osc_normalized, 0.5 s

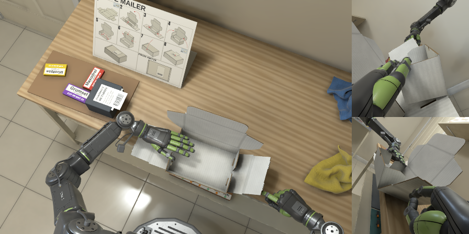R 393 -266 845, 18 47 -87, 33 80 50, 0, tips 33 78 95, 29 110 121, 5 40 64, -10 38 58, -22 38 54. L 427 138 815, -9 -54 -84, -9 84 -53, 30, tips 56 -103 74, 26 -143 97, 4 -153 102, -18 -145 98, -39 -121 88. Base. Camera 117 -10 2058, 34 14 -93, 37 -93 0

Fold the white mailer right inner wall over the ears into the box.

[0.003, 0.001, -0.001, 0.000, 0.000, 0.000, -0.81, -0.100, -0.524, 0.188, -0.045, -0.022, 0.015, -0.006, 0.358, 0.390, -0.019, 0.314, 0.398, -0.022, 0.232, 0.322, 0.002, 0.000, -0.001, 0.000, 0.000, 0.000, 0.35, -0.065, -0.030, 0.006, 0.000, 0.000, 0.000, 0.000, 0.000, 0.000, 0.000, 0.000, 0.000, -0.009, -0.007, -0.014, 0.000, 0.000, 0.000]
